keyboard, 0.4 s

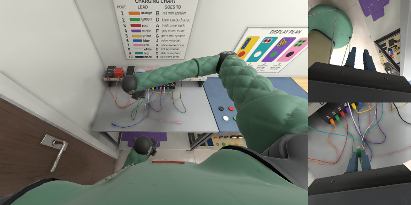R -88 566 454, 13 91 38, 95 -1 -31, 12. L -6 739 148, 22 97 8, 64 -20 74, 21. Base. Head -9 54. Camera 1550, 0 81 58, 100 0 0

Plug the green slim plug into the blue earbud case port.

R> a28 f8 w100 q14 x12
